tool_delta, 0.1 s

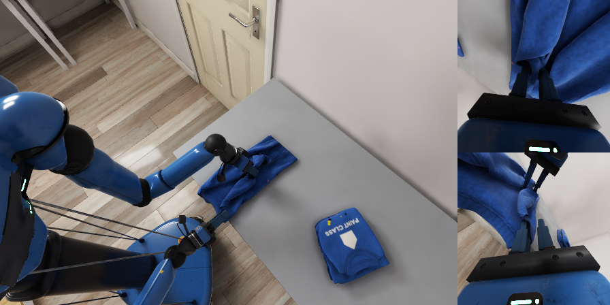R -105 957 213, 75 11 65, 33 -91 -23, 19. L 1 952 381, 52 85 -9, -62 45 64, 26. Base. Camera 985, -8 90 44, 100 9 0

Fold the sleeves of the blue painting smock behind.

R500500498501501502501 L500500498500500500500
